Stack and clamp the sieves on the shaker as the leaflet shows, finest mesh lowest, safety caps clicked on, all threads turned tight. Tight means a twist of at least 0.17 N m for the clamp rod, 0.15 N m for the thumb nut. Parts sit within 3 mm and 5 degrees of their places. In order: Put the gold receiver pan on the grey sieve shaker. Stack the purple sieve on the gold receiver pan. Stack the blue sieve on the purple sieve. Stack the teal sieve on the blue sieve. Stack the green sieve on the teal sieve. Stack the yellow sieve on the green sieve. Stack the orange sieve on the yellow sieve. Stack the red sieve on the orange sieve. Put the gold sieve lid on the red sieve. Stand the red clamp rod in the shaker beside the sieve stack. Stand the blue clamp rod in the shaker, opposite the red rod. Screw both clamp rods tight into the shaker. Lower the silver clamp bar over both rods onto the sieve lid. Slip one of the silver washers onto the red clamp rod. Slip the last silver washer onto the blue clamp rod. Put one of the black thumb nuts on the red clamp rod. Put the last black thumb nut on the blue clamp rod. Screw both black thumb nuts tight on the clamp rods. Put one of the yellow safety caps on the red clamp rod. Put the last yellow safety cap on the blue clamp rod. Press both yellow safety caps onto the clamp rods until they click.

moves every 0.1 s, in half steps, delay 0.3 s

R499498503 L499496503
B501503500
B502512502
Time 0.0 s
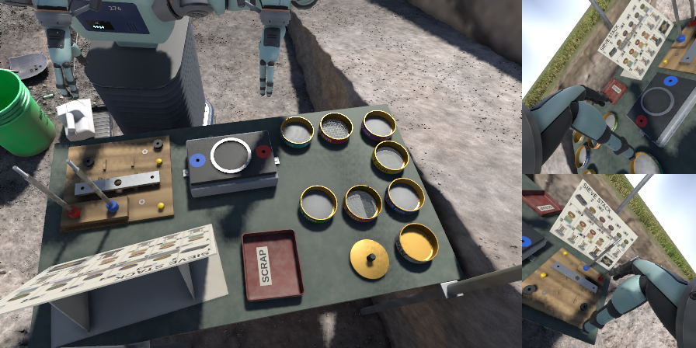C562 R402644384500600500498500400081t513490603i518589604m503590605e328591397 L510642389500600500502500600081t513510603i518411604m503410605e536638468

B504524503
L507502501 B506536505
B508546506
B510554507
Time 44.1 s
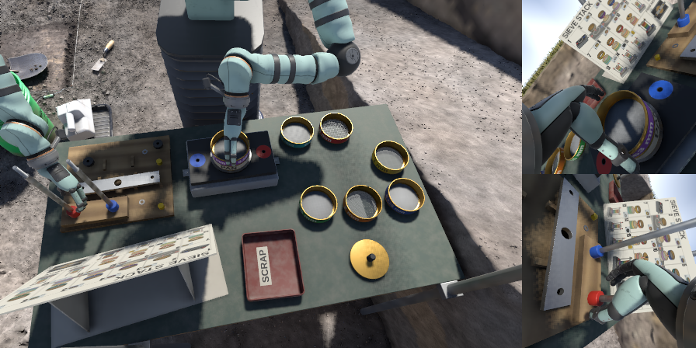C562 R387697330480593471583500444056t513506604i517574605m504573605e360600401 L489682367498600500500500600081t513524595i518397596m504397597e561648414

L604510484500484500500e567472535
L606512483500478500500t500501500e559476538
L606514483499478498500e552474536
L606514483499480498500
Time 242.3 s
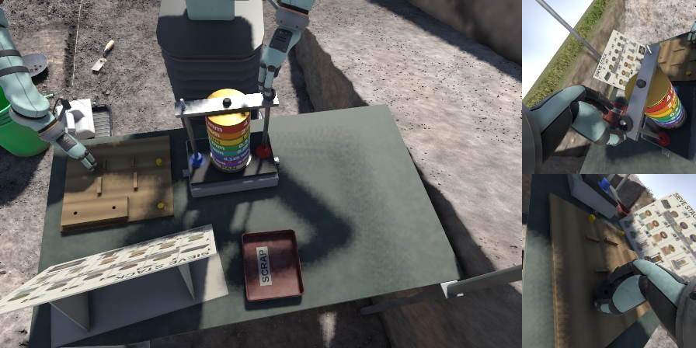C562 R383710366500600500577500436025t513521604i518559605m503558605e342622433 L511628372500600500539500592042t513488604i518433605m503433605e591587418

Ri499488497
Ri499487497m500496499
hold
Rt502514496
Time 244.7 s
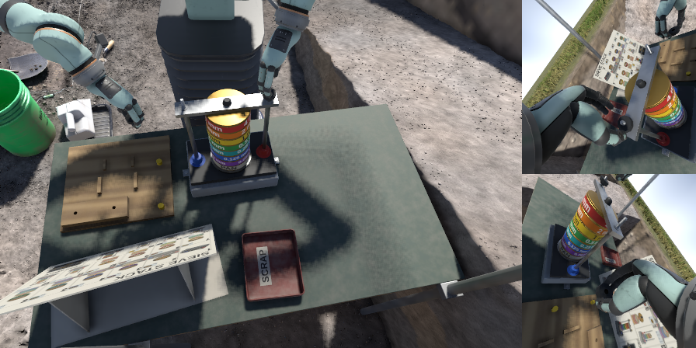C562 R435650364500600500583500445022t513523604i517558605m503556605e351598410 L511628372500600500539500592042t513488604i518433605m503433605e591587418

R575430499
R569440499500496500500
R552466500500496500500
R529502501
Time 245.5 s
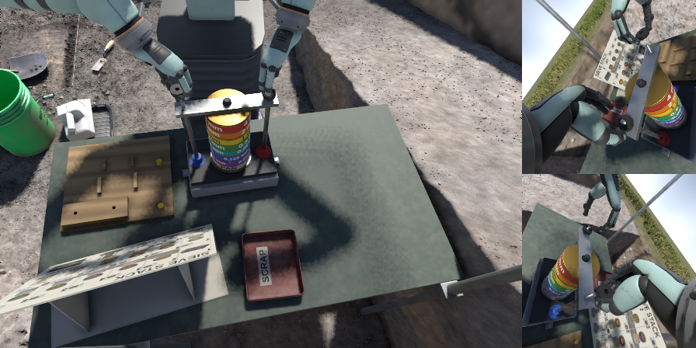C562 R464627363499600500587501450022t513523604i517558605m503556605e372588392 L512628372500600500539500592042t513488604i518433605m503433605e591587418

hold
hold
hold
R497500503
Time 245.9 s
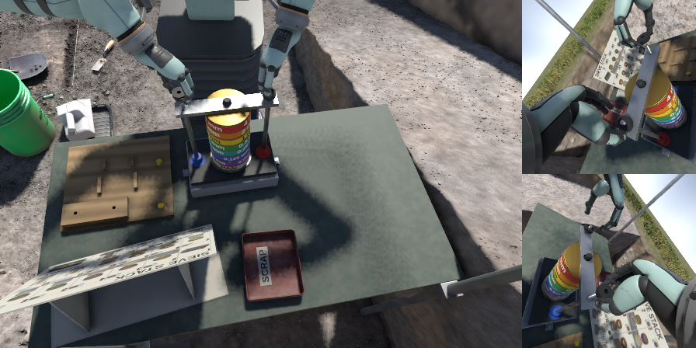C562 R464629363500600500587500451022t513523604i517558605m503556605e372589392 L511628372500600500539500592042t513488604i518433605m503433605e591587419

hold
R499498503
hold
hold
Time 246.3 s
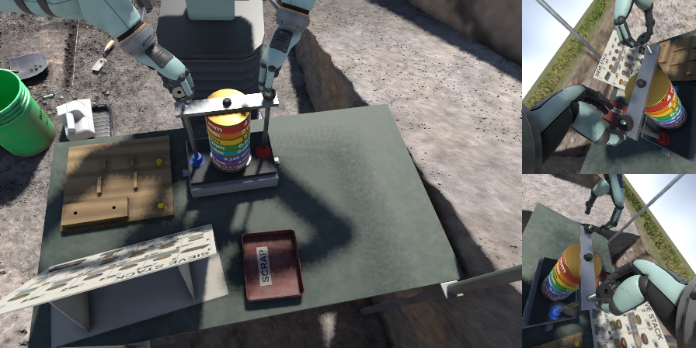C562 R464629363500600500587500451022t513523604i517558605m503556605e372589392 L511628372500600500539500592042t513488604i518433605m503433605e591587419

R501502502
R503506503
hold
hold
R499502503
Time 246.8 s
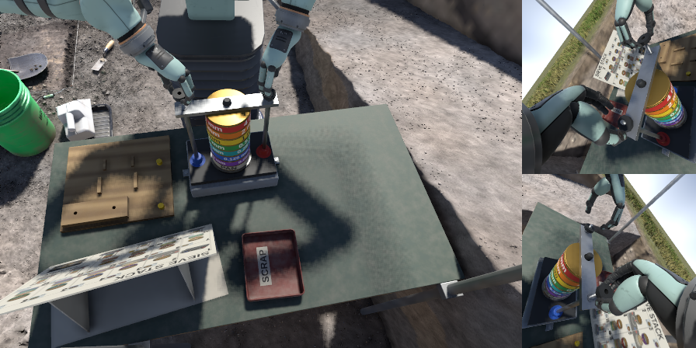C562 R464630363500600500587500451022t513523604i517558605m503556605e372590392 L511628372500600500539500592042t513488604i518433605m503433605e591587419

R499506503
R499508503
R499508503
hold
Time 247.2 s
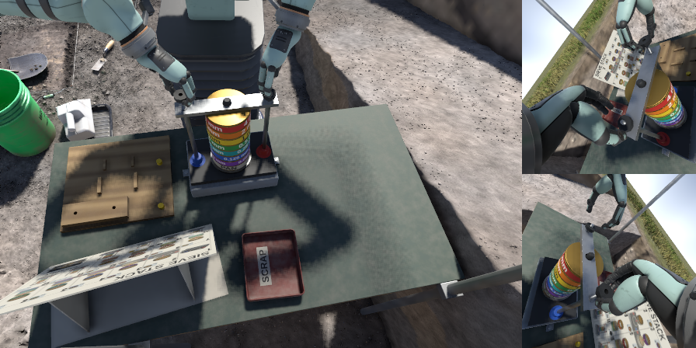C562 R464631363500600500587500451022t513523604i517558605m503556605e372590391 L511628372500600500539500592042t513488604i518433605m503433605e591587419

hold
hold
R499506503 L499514503t500497500i500502500m500501500
R499512503 L499532503500498500500t500491499i500506499m500503499
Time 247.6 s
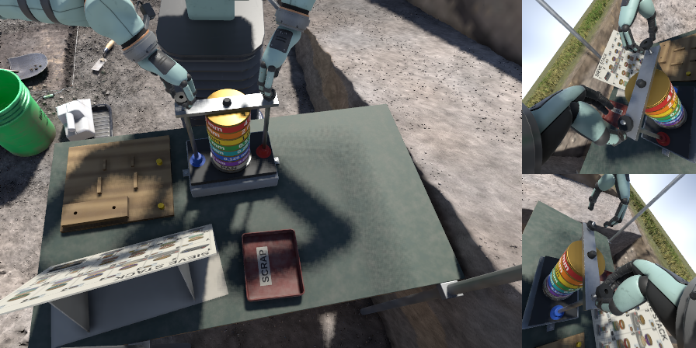C562 R464633363500600500587500451022t513523604i517558605m503556605e372592391 L511628372500600500539500592042t513488604i518433605m503433605e591587419

R499514503 L498538501t500497500i500501500m500501500
R499514503t501511497i500491498m500498499 L498534501t501487498i500508499m500505499
Rt500504499i500497499m500499499 L499520503t500502501i500499501m500501501
R499500503t500499500i500501500m500501500 L499504503498500501500t500504501
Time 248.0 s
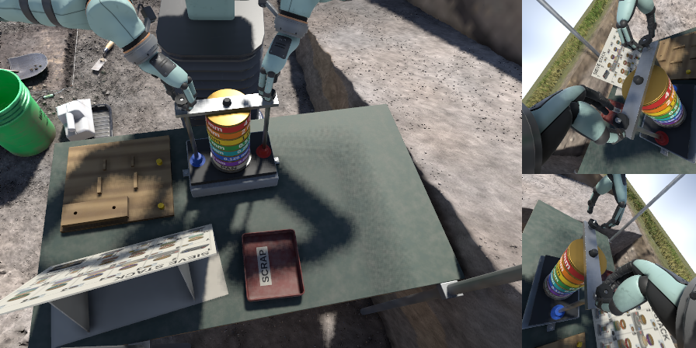C562 R464635363500600500587500451022t513523604i517558605m503556605e372593391 L511632372500600500538500592035t513483604i518437605m503435605e591589418

Rt500499500i500501500m500501500 Lt499506501
Rt500498500i500502500m500502500 Lt500503500i500499500
Rt500498500i500502500m500503500 Lt500501500
Rt500496500i500503500m500504500
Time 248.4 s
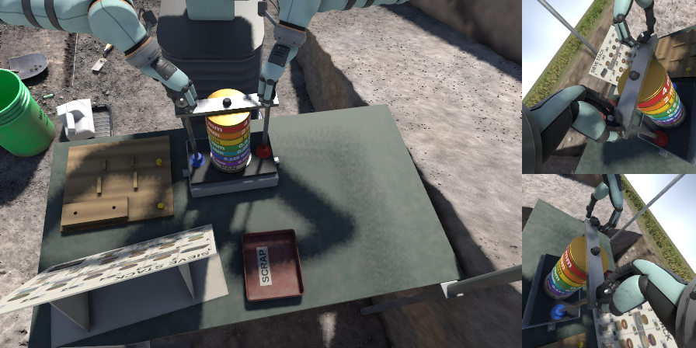C562 R464637363500600500587500451024t512522604i517559605m503558605e372594391 L511636371500600500538500593035t513483605i518437606m503436606e591593418

hold
Ri500501500
Rt501498501
R501498497500498500500 L502498504t500499500i500501500m500501500
R506498478500490500500m501500501 L505498511
R511498465500484500500 L504498520
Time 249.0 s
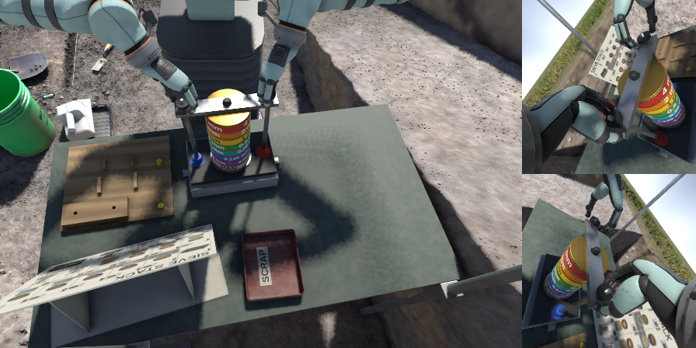C562 R464637363500600500587500451032t512518604i517563606m503562605e372594391 L511636371500600500538500592037t513485605i518436606m503436606e591593418

R511496491500488500500 L489498526
R509496527t500501499 L474498526m500501499
R516496543 L466496497i500504499
R521496543t504503500 L473496466i500501500m501506499
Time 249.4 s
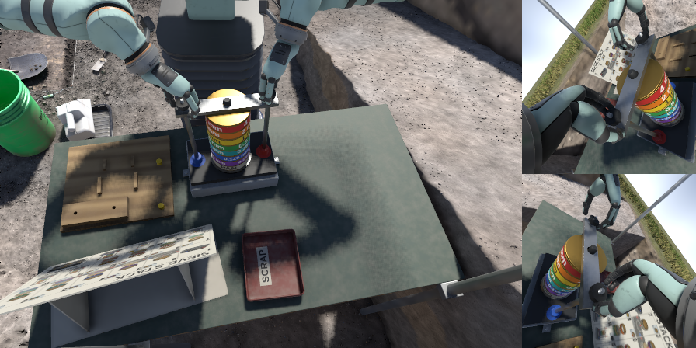C562 R465637359500600501590500457035t513515605i517563606m504562605e374595390 L512637373500600499538501593037t513485605i518435606m503436606e592592419

R492496538t505506500 L504496468
R462498527t503506500 L532498484m500501500
R463498500t500501500 L539498485
R479498472 L538498482m500499500
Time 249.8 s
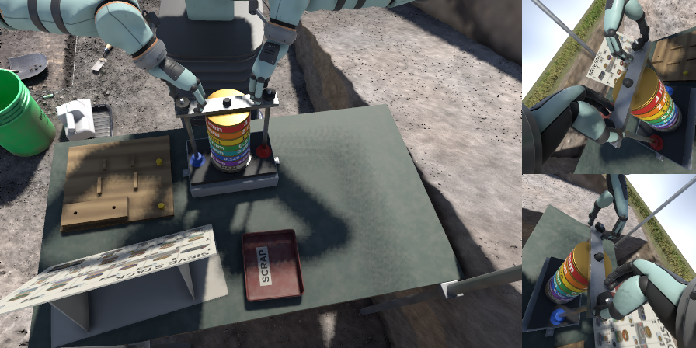C562 R468637365500600500591500458038t511512604i517563606m504562606e375595389 L506636371500600500538500592035t513484605i518438605m503437605e588593413

R478498459500500500500 L534498508t496495499
R475500461m499492498 L522498541
R501500467m499496499 L491496541t500499500
R536498478i500495499m499500500 L464496522
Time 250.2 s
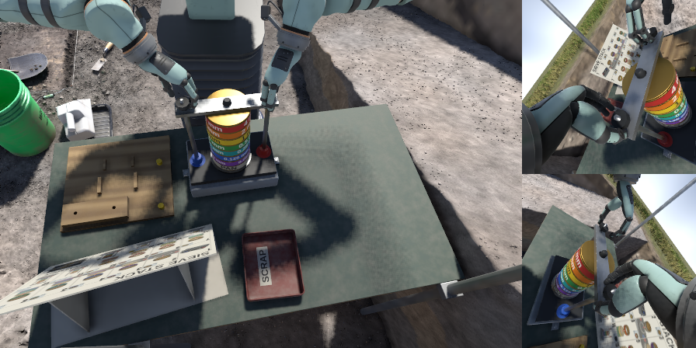C562 R463636367500600500591500459037t513517605i517563606m505569607e370595393 L513636369500600500538501593037t515487605i518437606m503438605e591593419

R536496504m500501500 L457498521
R518496533i500499500 L460498523i501506499
R517496545i500501500m500501500 L464496498i501506499
R519496544t504503500 L473496466i500502499m501506499
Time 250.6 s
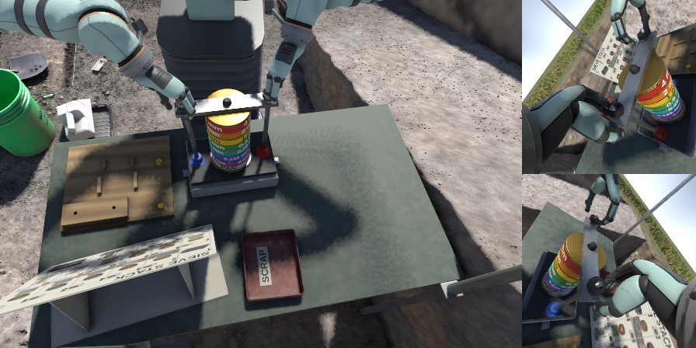C562 R463637358500600501591500459034t513516605i518563606m503561605e373596390 L515637373500600499538501593036t512483604i517433606m503437605e593592421

R492496538t506506500 L504496468m500503500
R462498527 L532498484i500499500m500501500
R465498500t501501500 L541498483
R481498471t499500500 L537498480
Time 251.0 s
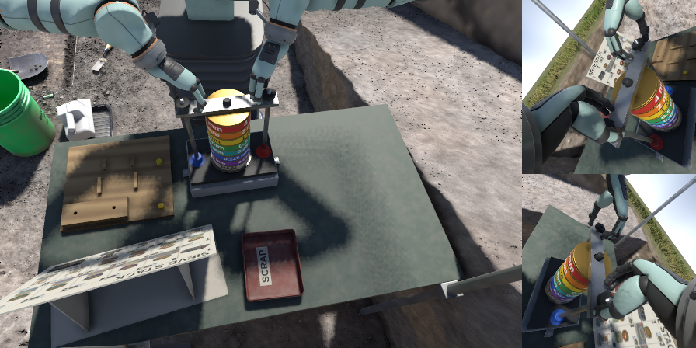C562 R468637365500600500591500458038t511513605i518562605m503563605e375595389 L506637372500600500538500593034t513484605i518439605m504437605e588594413

R478500459m500493499 L532498508t496496499
R475500461m500493499 L520498542
R501498467i499496500 L491498541t500499500
R536496478i499495500m500499500 L466496523
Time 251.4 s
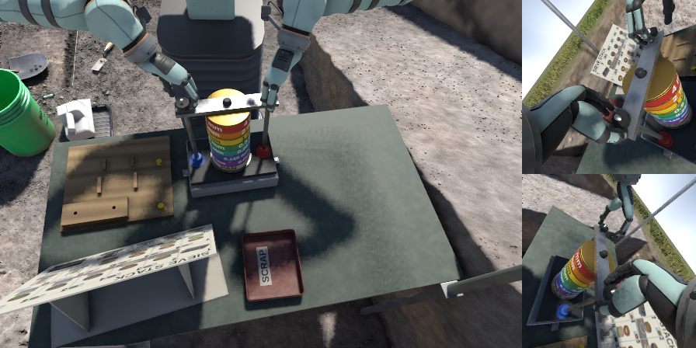C562 R463637366500600500591500459037t513516605i518563605m504568606e370595393 L514637368500600500538501593036t514486605i518438605m503438605e591593419

R535498505m500501500 L457498522
R518496533 L460498523i501506500
R517496545i500501500 L462496499i500506500
R519496544t505502500i500501500 L471496467i500502500
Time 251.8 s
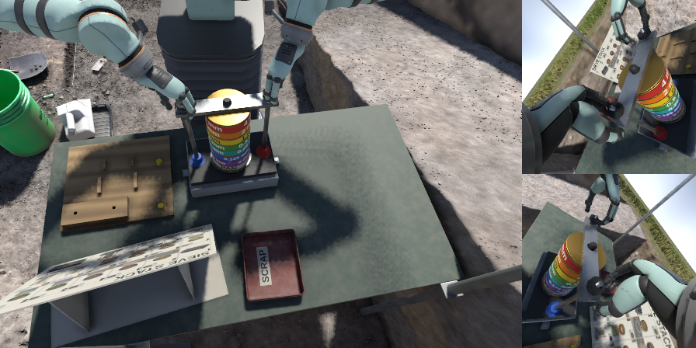C562 R464637358500600501591500458033t513516605i518563605m504561605e373596390 L514637373500600499538501593036t512484604i517432605m503438605e593592421

R492496538t506506500 L504496468
R462498527 L534498483i500499500
R465498500t500501500 L541498483t499500500
R481498471 L537498480
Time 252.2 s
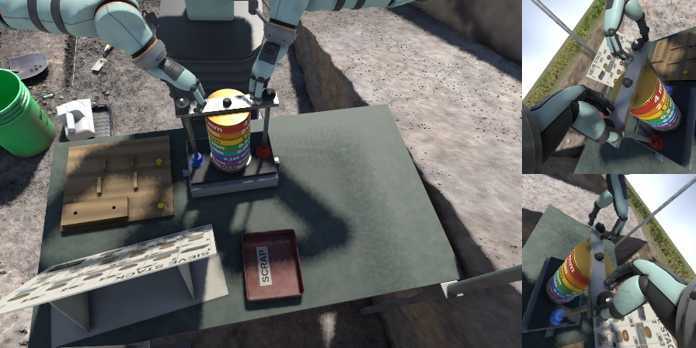C562 R468637365500600500591500458038t511513605i517563605m504562605e375595389 L506637372500600500538500593033t513484604i518439605m503437605e588594413

R478498457m499494499 L532498508t496496499
R475500461m499493499 L520500542
R502498469i500495500 L491498541t500499500
R536498478m500499500 L466496521
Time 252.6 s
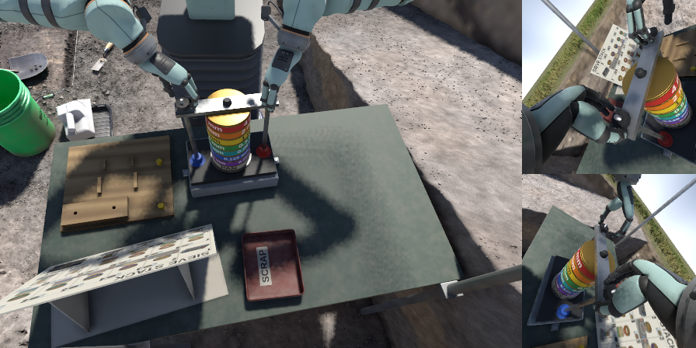C562 R463637366500600500591500459037t513516605i517563605m504568606e370595393 L514637368500600500538501593036t514486605i518438605m503438605e591593419

R536498504m500501500 L457496522
R518496532i500500499 L461496525i501506500
R517494545i500501500 L464496498i500506499
R519494546t504503500 L471496467i500502500m501506499
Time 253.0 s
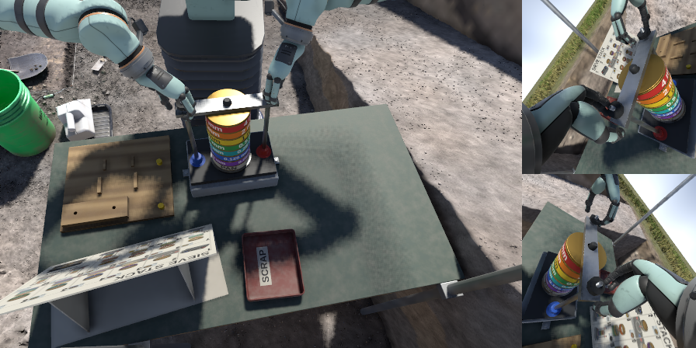C562 R464637358500600501591500458033t513516605i518562606m503562605e373595390 L514637373500600499538501593036t512484604i517432606m503438605e593592421

R493496540t505506500 L501498467
R462498527 L532498482i500499500m500501500
R464498498t501501500 L541498483t499500500m500499500
R481498471 L540498481m500499500
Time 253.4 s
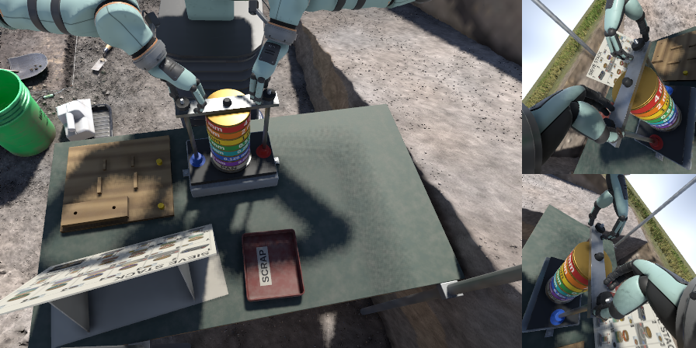C562 R468637365500600500591500458038t511513605i518563605m503563605e375594389 L506637372500600500538500593033t512484604i518439605m503437605e588594413

R478500457t499500500m499494499 L532498508t496496499
R475500461m499493499 L522498541
R501498467i499496500 L493496540t500499500
R536498478i499494499m500499500 L464496524
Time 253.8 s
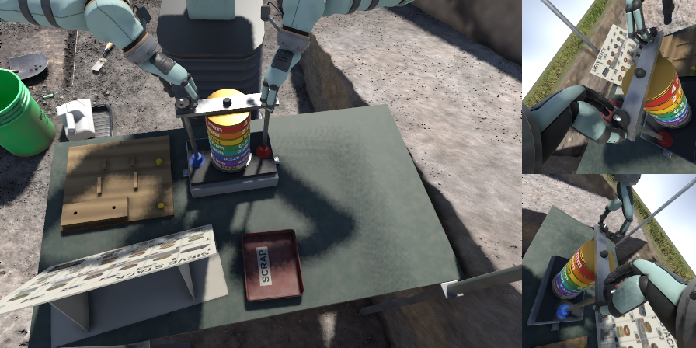C562 R463637366500600500591500459037t513516605i518563606m504568606e370594393 L514637368500600500538501593036t514486605i518438605m504437605e591594419

R535498505i499498499m500501500 L455498521
R518496533 L460498523i501506500
R517496545t501500500i500501500 L464496498i500506500
R524494542t505502500 L469496468i500502500m500506499
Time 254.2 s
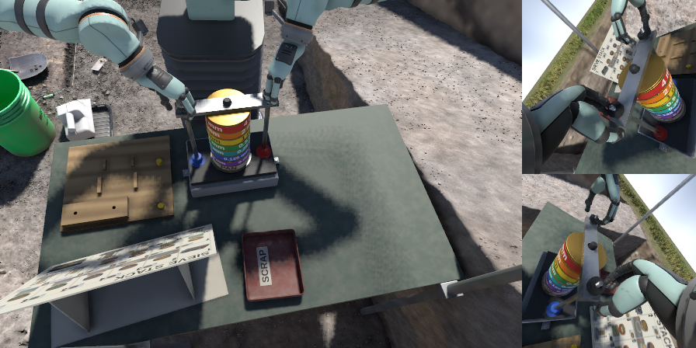C562 R463637358500600501591500459034t512516605i518563606m503562605e373595390 L515637373500600499538501593037t512484604i517433605m504437605e593593421

R522496526t507506499 L482498468i500499500m500503500
Rt505506499 Li500499500m500501500
Rt501502500
Rt499500500
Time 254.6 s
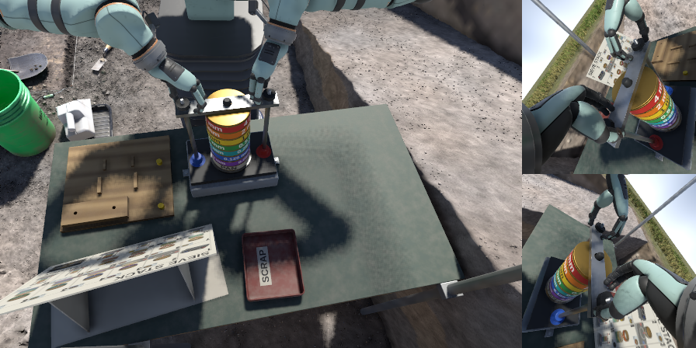C562 R468637365500600500591500458038t510512605i517562605m503563605e375594389 L506637372500600500538500593034t513484605i518439605m503437605e587594413

hold
R497496503t499499500 L499496503
R497496503
hold
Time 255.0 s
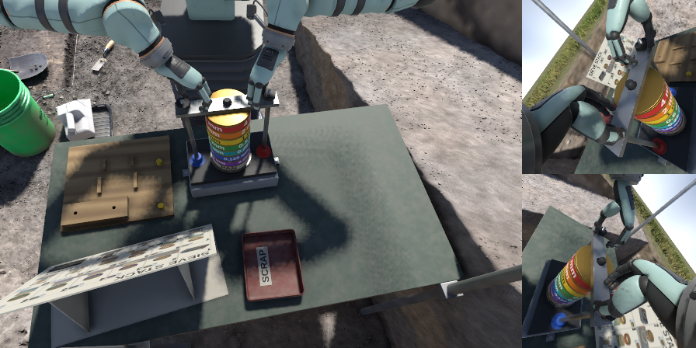C562 R470637366500600500591500458033t514517604i518562605m503563605e376594389 L506637370500600500538500593034t513484605i518438605m503438605e586595412

R499496503
hold
hold
hold
R471498514 L518496501t499500500
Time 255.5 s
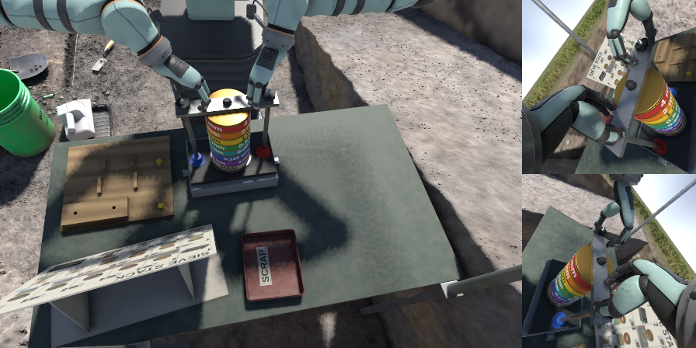C562 R470637366500600500591500458034t513516604i518562605m503563605e376594389 L506637370500600500538500593034t513484605i518438605m503438605e587595412

R447498523 L538496497
R460496502 L543496488
R482498473 L538498482t494497499
R480500458m500491498 L534500508t495495499
R475500461m500490498 L522500541
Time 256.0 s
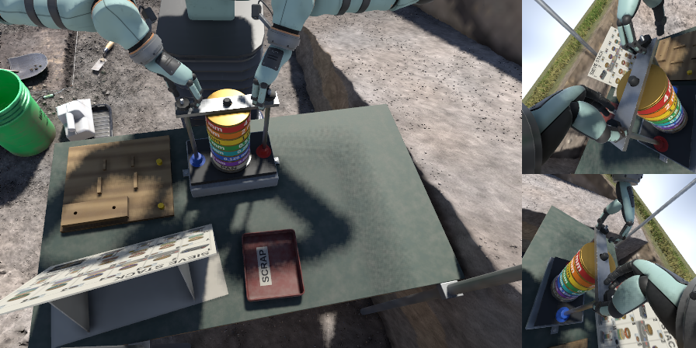C562 R464637368501600500591499458036t513516604i518562605m503566606e370594392 L509637370500600500538500592037t517487605i518438605m503438605e589594416

R501500467i499495500m500495499 L490496539t501499500
R534498477i499494500m500500501 L464496522
R535496505i500498500m500502501 L457498522
R518496533 L461496525i501506499
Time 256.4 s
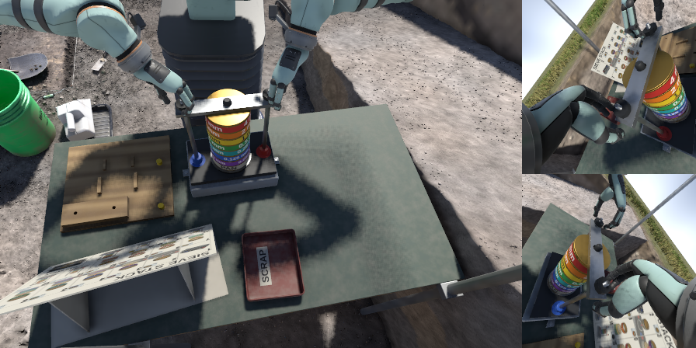C562 R461637361500600500591500459036t513516604i518567605m504562605e369595393 L517637372499600500538501593034t511484604i518438605m503438605e594592423

R517496545 L464496498
R521496543 L473496466i500502500m501506499
R492496538t503505500 L501498467i500499500
R462498527 L532500482m500501500
